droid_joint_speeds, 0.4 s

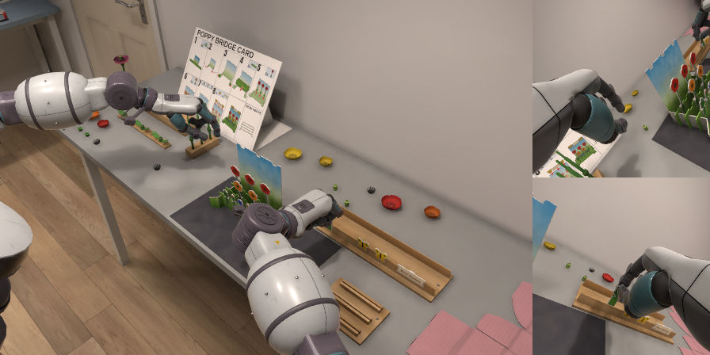R joints 110 29 -79 112 15 -80 77, 828 57 98, 47 6 -88, 88 8 48, 0, tips 28 75 141, 31 89 156, 9 55 93. L joints 94 92 -57 110 95 -32 -4, 720 492 152, 36 -13 -92, -86 34 -38, 0, tips 24 -60 149, 30 -96 155, 8 -54 93. Torso joints 290. Base. Camera 322 -577 922, 37 67 -64, 85 -52 -4

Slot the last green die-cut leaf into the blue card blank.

[-0.04, -0.23, -0.08, 0.27, -0.19, -0.43, 0.17, 1.00, 0.002, 0.003, -0.002, 0.000, 0.000, 0.000, 0.000, 0.000, 0.000, 0.00, 0.00, 0.00, 0.01, 0.00, 0.00, 0.01, 1.00, 0.000, 0.000, 0.000, 0.000, 0.000, 0.000, 0.000, 0.000, 0.000, -0.001, 0.000, 0.000, 0.000]
